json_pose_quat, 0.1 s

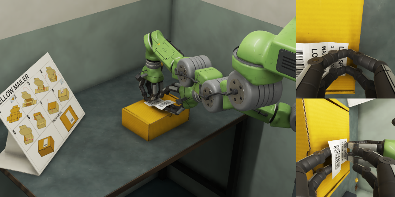R 582 -12 926, 87 13 -47, 47 0 88, 38, tips 19 -33 146, 18 21 146, -18 21 146, -18 -30 146. L 673 -14 892, 5 0 -100, 100 -1 5, 0, tips 18 7 145, 18 -2 144, -18 -4 144, -18 5 145. Base. Camera -513 1202 1876, 61 -61 -50, -70 -72 3
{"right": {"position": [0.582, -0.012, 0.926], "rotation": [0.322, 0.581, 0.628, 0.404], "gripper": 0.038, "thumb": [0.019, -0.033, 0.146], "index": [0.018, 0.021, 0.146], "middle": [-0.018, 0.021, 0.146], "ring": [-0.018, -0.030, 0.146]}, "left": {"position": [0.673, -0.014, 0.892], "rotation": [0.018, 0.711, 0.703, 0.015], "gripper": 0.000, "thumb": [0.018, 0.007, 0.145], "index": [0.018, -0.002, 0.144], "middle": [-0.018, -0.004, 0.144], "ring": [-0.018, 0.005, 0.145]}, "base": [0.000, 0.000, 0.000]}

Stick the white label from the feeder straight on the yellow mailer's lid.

{"right": {"rotation": [0.321, 0.581, 0.629, 0.405], "gripper": 0.000, "thumb": [0.019, -0.002, 0.136], "index": [0.018, -0.015, 0.128], "middle": [-0.018, -0.015, 0.128], "ring": [-0.018, 0.012, 0.128]}, "left": {"position": [0.671, -0.013, 0.884], "rotation": [0.011, 0.711, 0.703, 0.013], "thumb": [0.018, -0.015, 0.131], "index": [0.018, 0.029, 0.123], "middle": [-0.018, 0.029, 0.122], "ring": [-0.018, -0.030, 0.122]}}
